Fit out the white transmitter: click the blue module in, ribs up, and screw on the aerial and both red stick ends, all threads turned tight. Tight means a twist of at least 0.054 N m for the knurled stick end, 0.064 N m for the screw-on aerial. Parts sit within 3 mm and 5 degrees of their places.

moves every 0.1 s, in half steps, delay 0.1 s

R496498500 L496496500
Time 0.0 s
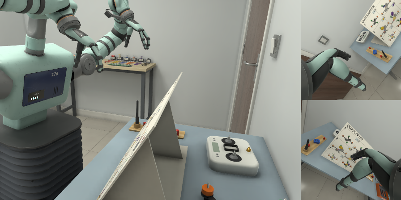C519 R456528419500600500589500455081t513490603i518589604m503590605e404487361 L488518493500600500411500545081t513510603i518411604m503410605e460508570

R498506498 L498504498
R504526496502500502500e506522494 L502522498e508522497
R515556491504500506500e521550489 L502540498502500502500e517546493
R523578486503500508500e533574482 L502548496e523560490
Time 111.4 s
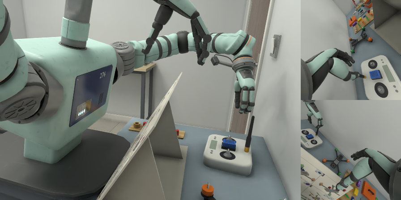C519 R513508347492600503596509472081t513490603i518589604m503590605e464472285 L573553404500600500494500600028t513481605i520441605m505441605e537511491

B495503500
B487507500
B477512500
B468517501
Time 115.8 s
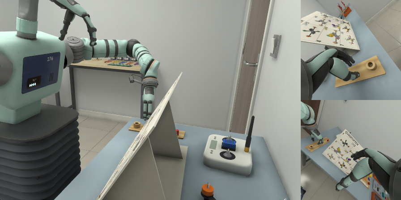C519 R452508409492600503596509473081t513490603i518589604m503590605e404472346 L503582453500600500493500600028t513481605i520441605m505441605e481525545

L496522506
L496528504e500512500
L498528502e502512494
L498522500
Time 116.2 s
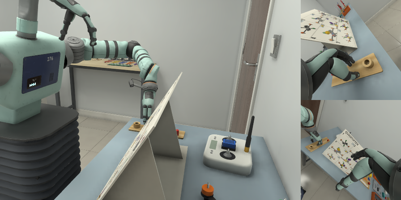C519 R452508409492600503596509473081t513490603i518589604m503590605e404472346 L502588454500600500493500600028t513481605i520441605m505441605e481528545

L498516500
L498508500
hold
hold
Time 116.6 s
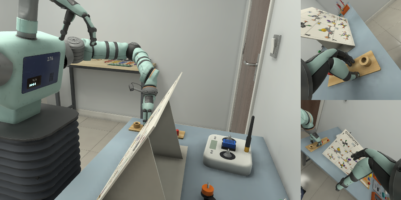C519 R452508409492600503596509473081t513490603i518589604m503590605e404472346 L502591454500600500493500600027t513481605i520441605m505441605e481529545

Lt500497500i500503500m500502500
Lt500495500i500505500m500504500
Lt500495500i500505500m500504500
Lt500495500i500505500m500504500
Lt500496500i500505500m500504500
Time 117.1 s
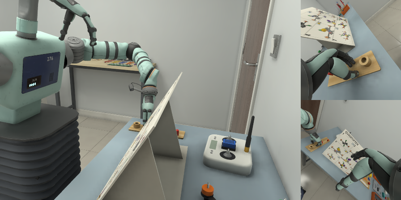C519 R452508409492600503596509473081t513490603i518589604m503590605e404472346 L502591454500600500493500600018t513476605i520446605m505445605e481529545

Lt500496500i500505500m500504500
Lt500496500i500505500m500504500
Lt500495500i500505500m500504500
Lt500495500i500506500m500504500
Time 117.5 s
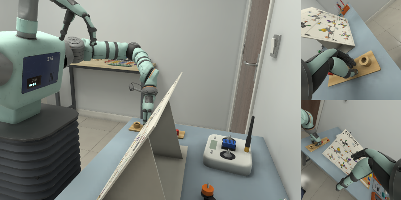C519 R452508409492600503596509473081t513490603i518589604m503590605e404472346 L502591454500600500493500600007t513471605i520452606m505450605e481529545

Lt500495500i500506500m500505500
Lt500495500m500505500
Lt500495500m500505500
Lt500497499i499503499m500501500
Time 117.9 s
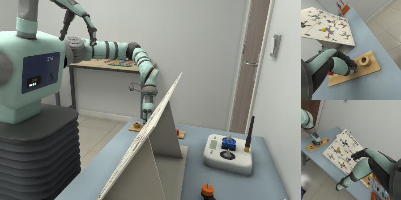C519 R452508409492600503596509473081t513490603i518589604m503590605e404472346 L502591454500600500493500600000t513465605i520457606m505456605e481529545

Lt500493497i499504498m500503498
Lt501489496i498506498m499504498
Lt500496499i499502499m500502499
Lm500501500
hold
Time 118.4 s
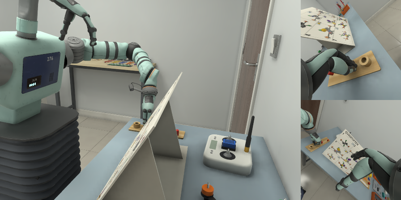C519 R452508409492600503596509473081t513490603i518589604m503590605e404472346 L502591454500600500493500600000t512464604i520459605m505457605e481529545

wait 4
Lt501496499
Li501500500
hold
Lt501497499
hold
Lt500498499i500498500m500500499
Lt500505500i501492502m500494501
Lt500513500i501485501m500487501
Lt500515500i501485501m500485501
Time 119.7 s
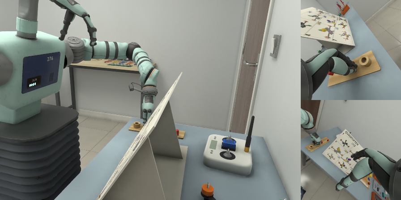C519 R452508409492600503596509473081t513490603i518589604m503590605e404472346 L502591454500600500493500600000t512467604i520457606m505454605e481529545

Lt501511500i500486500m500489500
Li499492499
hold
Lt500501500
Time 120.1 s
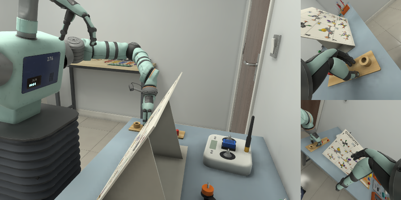C519 R452508409492600503596509473081t513490603i518589604m503590605e404472346 L502591454500600500493500600026t513480605i520442606m506441605e481529545

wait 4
L498496500
hold
L498490500
L498482502
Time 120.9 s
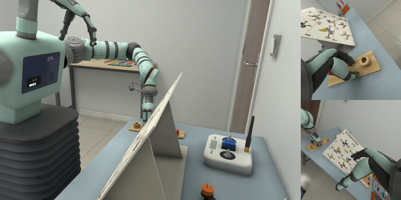C519 R452508409492600503596509473081t513490603i518589604m503590605e404472346 L502590454500600500493500600027t513481605i520441605m506440605e481529545

L498472502
L498462500
L496462498
L496472500
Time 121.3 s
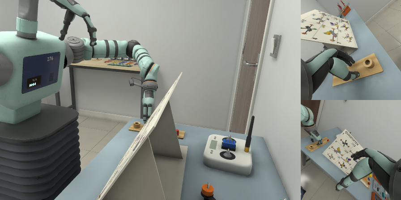C519 R452508409492600503596509473081t513490603i518589604m503590605e404472346 L502584454500600500493500600027t513481605i520441605m506440605e481525545

L498484502
hold
hold
hold
L509496493
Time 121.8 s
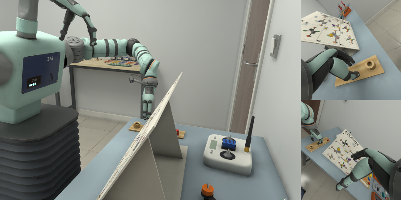C519 R452508409492600503596509473081t513490603i518589604m503590605e404472346 L502582454500600500493500600027t513481605i520441605m506440605e481525546

L523496486
L535498480
L542498475
L538496476
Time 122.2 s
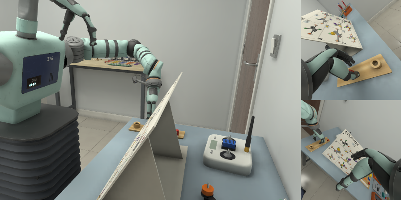C519 R452508409492600503596509473081t513490603i518589604m503590605e404472346 L509582451499600500493500600027t513481605i520441605m506440605e483526540

L529496484
L519496489
L508498495
L502498498
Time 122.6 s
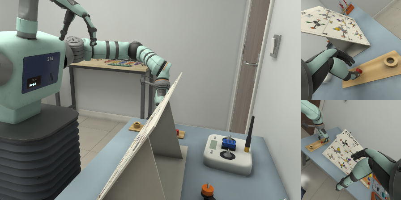C519 R452508409492600503596509473081t513490603i518589604m503590605e404472346 L515582447500600500493500600027t513481605i520441605m506440605e485528536

hold
hold
L502510498
L506524494
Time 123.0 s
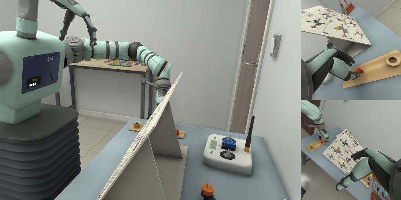C519 R452508409492600503596509473081t513490603i518589604m503590605e404472346 L515583447500600500493500600027t513481605i520441605m506440605e485528535

L504528496
L500528498
L498524500
L498516502500500498500
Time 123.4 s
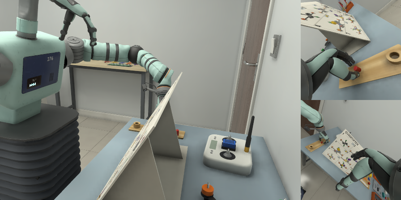C519 R452508409492600503596509473081t513490603i518589604m503590605e404472346 L516590446500600500493500600027t513481605i520441605m506440605e485533534

hold
hold
hold
L498498500t500494500i500505500m500506500
hold
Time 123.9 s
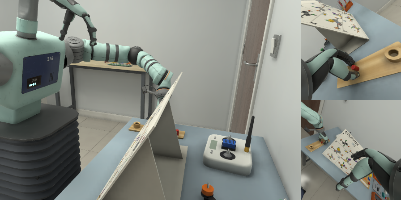C519 R452508409492600503596509473081t513490603i518589604m503590605e404472346 L516591446500600500493500600022t513478605i520443605m506443606e485533534

Li500505500m500506500
Lt500496500i500506500m500506500
Lt500496500i500505500m500506500
Lt500495500i500506500m500506500
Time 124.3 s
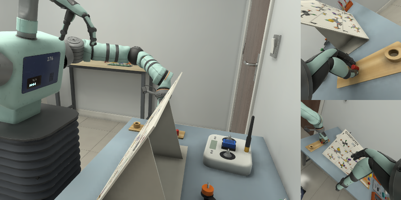C519 R452508409492600503596509473081t513490603i518589604m503590605e404472346 L516591446500600500493500600010t513473605i520449606m506451606e485533534

Lt500495500i500506500m500506500
Lt500500499i500501500m500506500
Lt500496499i499503499m500501499
Lt501491497i499505498m500501498
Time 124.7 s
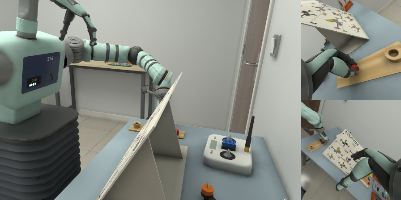C519 R452508409492600503596509473081t513490603i518589604m503590605e404472346 L516591446500600500493500600008t512473605i520451606m506455606e485533534

Lt501487497i499506498m499502498
Lt501490497i499505498
Li499506498
Lt502492498
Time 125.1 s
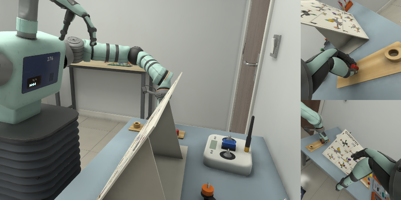C519 R452508409492600503596509473081t513490603i518589604m503590605e404472346 L516591446500600500493500600005t512470604i521451606m505454605e485533534

Li498507498
hold
Lt503492497i498507497
L498486500t503491497
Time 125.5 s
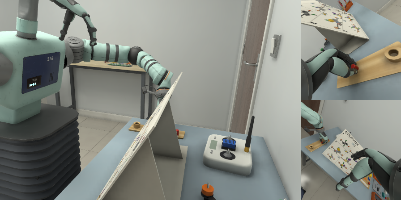C519 R452508409492600503596509473081t513490603i518589604m503590605e404472346 L516591446500600500493500600005t512471604i520451606m505455605e485533534

L498470500i498508497
L498444500500498500500e502466502
L498418500500496500500e502450502
L500404500500490500500t502490497
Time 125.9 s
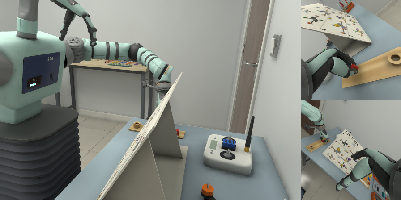C519 R452508409492600503596509473081t513490603i518589604m503590605e404472346 L516580446500600500491500600005t512470604i520451606m505455605e486526535

L502402500500482500500
L508408501500466500500
L514418499500444500500i498509497m500502499
L518420497500426500500
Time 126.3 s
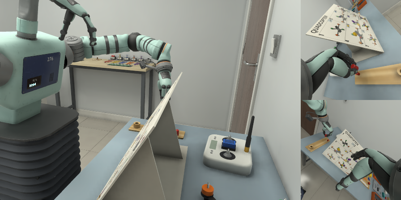C519 R452508409492600503596509473081t513490603i518589604m503590605e404472346 L519560446500600500465500594005t512470604i520451606m505455605e484513536

L522414497500412500500
L522416497500410500500
L518424495500418500500
L514440497500438498500
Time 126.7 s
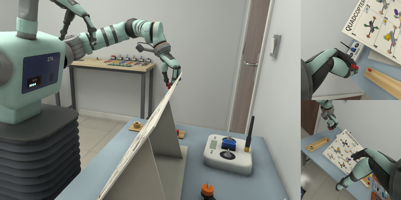C519 R452508409492600503596509473081t513490603i518589604m503590605e404472346 L524543445500600500416499554005t512470604i520451606m505455605e482496530

L510460499500458498500
L504478500500476500500
hold
hold
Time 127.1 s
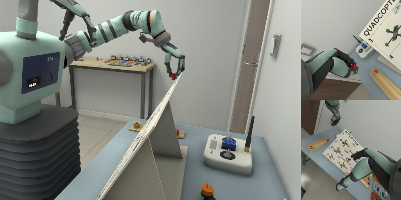C519 R452508409492600503596509473081t513490603i518589604m503590605e404472346 L525538445500600500407500536005t512470604i520451606m505455605e480492525

hold
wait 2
B506499498
B516498493
B528496488
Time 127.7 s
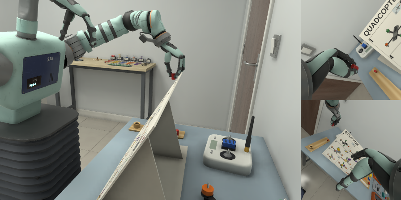C519 R452507409492600502596508472081t513490603i518589604m503590605e406472345 L526537444501600500407501536005t512470604i520451606m505455605e484492523

B538494484
B546492481
B552491479
B555491477
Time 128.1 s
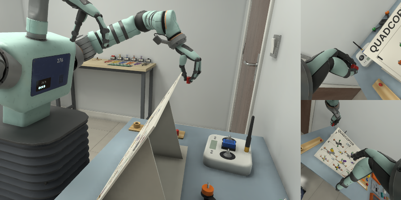C519 R470508394492600503594509467081t513490603i518589604m503590605e417472334 L545538425500600500409500542005t512470604i520451606m505455605e505492508

B556491476
B555491477
B551492479
B545493481
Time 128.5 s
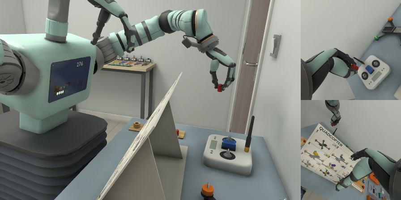C519 R485508379492600504592509461081t513490603i518589604m503590605e430472321 L562538405500600500412500547005t512470604i520451606m505455605e530492488

B538494484
B528495488
B516497493
Lt503490497i498510497
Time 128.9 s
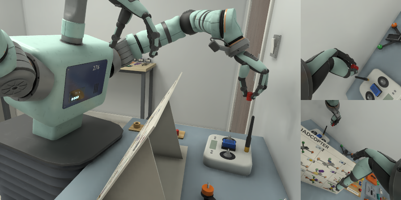C519 R495508366492600504590509457081t513490603i518589604m503590605e436472314 L574538390500600501414500551005t512470604i520451606m505455605e542491477

hold
hold
hold
hold
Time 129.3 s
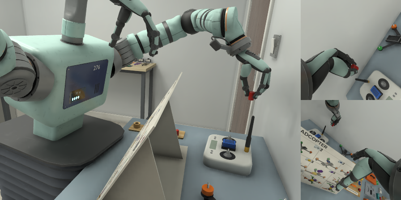C519 R494508368493600504590508457081t513490603i518589604m503590605e436472314 L572537391500600500414500551005t512470604i520451606m505455605e542492477

hold
hold
hold
Li498510496m501501500
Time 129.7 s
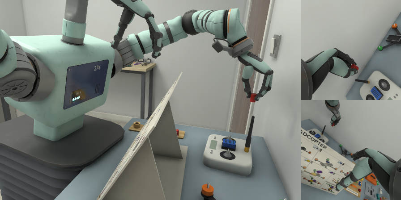C519 R495508367492600504590509457081t513490603i518589604m503590605e436472314 L573538390500600501414500551005t512470604i520451606m505455605e543492477

hold
L500504500
L502518500
L502538504
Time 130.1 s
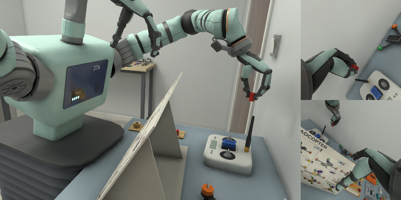C519 R495508367492600504590509457081t513490603i518589604m503590605e436472314 L573539390500600500414500551005t512471604i520451606m506455605e543493477

L495566508
L489586511
L477592514
L469588516
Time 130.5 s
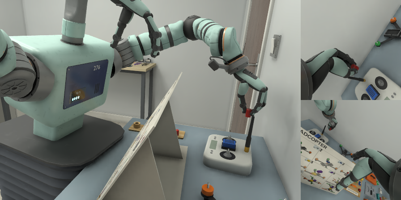C519 R495508367492600504590509457081t513490603i518589604m503590605e436472314 L571558392500600501414500551005t512471604i520451606m506455605e546500478

L465576516
L469562514
L481544509
L492530503
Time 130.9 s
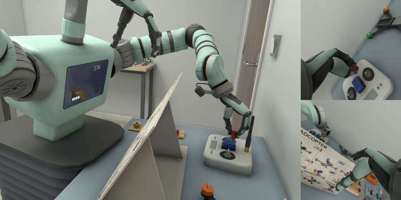C519 R495508367492600504590509457081t513490603i518589604m503590605e436472314 L566571395500600500414500551005t512471604i520451606m506455605e548507479

L498520500
L498514500
hold
L498498502498500500500
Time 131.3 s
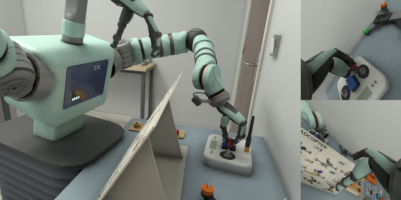C519 R495508367492600504590509457081t513490603i518589604m503590605e436472314 L565576395500600501414500551005t512471604i520451606m506455605e548509478

hold
hold
L498500502
L498504504498500500500
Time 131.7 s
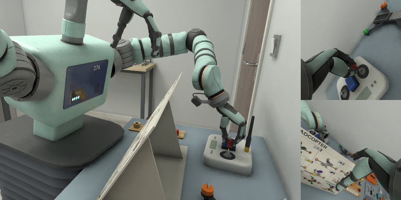C519 R495508367492600504590509457081t513490603i518589604m503590605e436472314 L565576395500600500414500551005t512471604i520451606m506455605e548509479

L496504504496500500500
hold
hold
hold
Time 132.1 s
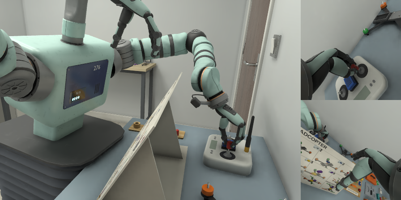C519 R495508367492600504590509457081t513490603i518589604m503590605e436472314 L565577395500600498414501551005t512471604i520451606m506455605e548510480

L498502500
L498506502
L498506502e500500494
L498506502
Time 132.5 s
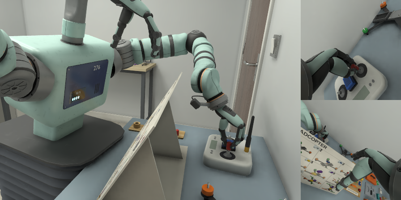C519 R495508367492600504590509457081t513490603i518589604m503590605e436472314 L565579395500600498414501551005t512471604i520451606m506455605e548510479

L496506502
L496504502
hold
L498502502500500500500
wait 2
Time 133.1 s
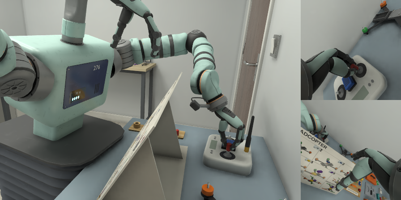C519 R494508367492600504590509457081t513490603i518589604m503590605e436472314 L565579395501600498414502551004t512470604i520451606m506455605e548510479

L498502502500520500500
L498502502500544500500
L498504502502564500500
L498504502502578502500
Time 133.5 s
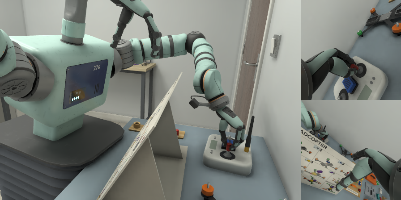C519 R495508367492600504590509457081t513490603i518589604m503590605e436472314 L565580395500600498432501574004t513470604i520451606m506455605e548512484

L498504502500584502500
L500504502500584500500
L500504502500584498500
L500504500500586500500
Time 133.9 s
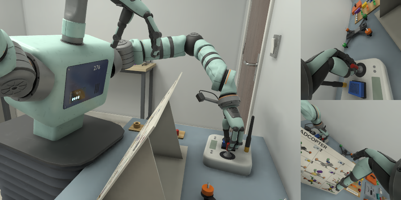C519 R494508367492600504590509457081t513490603i518589604m503590605e436472314 L565580395499600499489501599004t513469604i520450606m506455605e548516487

L500504500498586502500
L498502502498582502500
L498502502498570500500
L498502502500556500500
